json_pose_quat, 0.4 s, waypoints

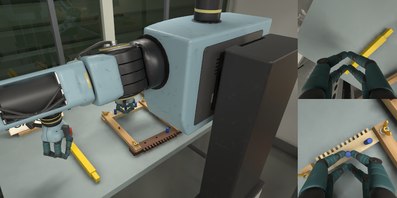R 511 -60 42, 32 -23 -92, -58 -82 0, 9, tips 18 -11 131, 19 14 131, -19 7 130, -19 -5 131. L 335 325 107, 0 -1 -100, 64 -77 1, 0, tips 19 6 131, 19 -7 131, -19 -7 130, -19 6 131. Base. Camera -270 458 641, 65 -56 -50, -65 -76 1
{"right": {"position": [0.511, -0.060, 0.042], "rotation": [0.061, 0.934, -0.296, 0.192], "gripper": 0.009, "thumb": [0.018, -0.011, 0.131], "index": [0.019, 0.014, 0.131], "middle": [-0.019, 0.007, 0.130], "ring": [-0.019, -0.005, 0.131]}, "left": {"position": [0.335, 0.325, 0.107], "rotation": [0.003, 0.941, 0.338, 0.001], "gripper": 0.000, "thumb": [0.019, 0.006, 0.131], "index": [0.019, -0.007, 0.131], "middle": [-0.019, -0.007, 0.130], "ring": [-0.019, 0.006, 0.131]}, "base": [0.000, 0.000, 0.000]}

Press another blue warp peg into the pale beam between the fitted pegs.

{"right": {"position": [0.511, -0.059, 0.039], "rotation": [0.061, 0.934, -0.295, 0.193], "gripper": 0.000, "thumb": [0.018, -0.006, 0.129], "index": [0.019, 0.007, 0.128], "middle": [-0.019, 0.001, 0.127], "ring": [-0.019, 0.001, 0.128]}, "left": {"thumb": [0.019, 0.004, 0.129], "index": [0.019, -0.003, 0.129], "middle": [-0.019, -0.003, 0.129], "ring": [-0.019, 0.003, 0.129]}}
